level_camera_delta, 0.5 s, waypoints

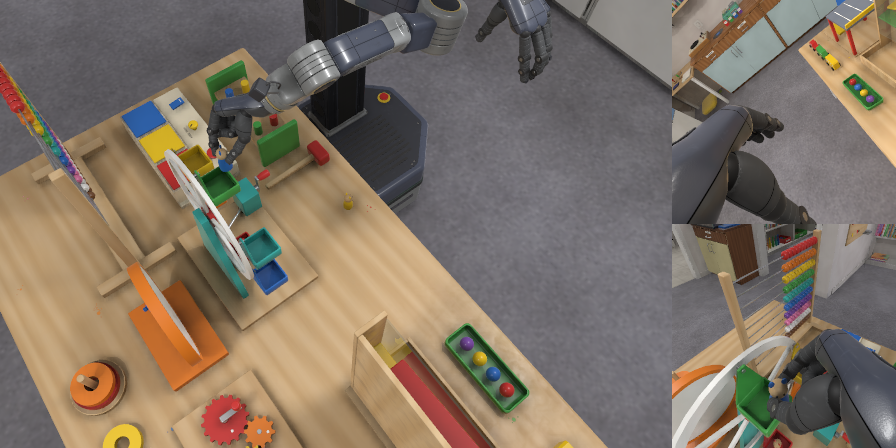R -212 819 569, -33 79 -52, -84 1 53, 7, tips 16 32 124, 15 63 126, 7 45 62, -10 43 56, -22 42 51. L 291 728 713, -3 100 -3, -59 1 81, 96, tips 15 12 123, 21 -106 124, 4 -106 125, -13 -107 122, -28 -104 102. Camera 1840, -1 89 46, 100 1 0

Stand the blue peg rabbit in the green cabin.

R481526483500500500493t501511497i502488496r500500500l500500500 L500500500500500500500
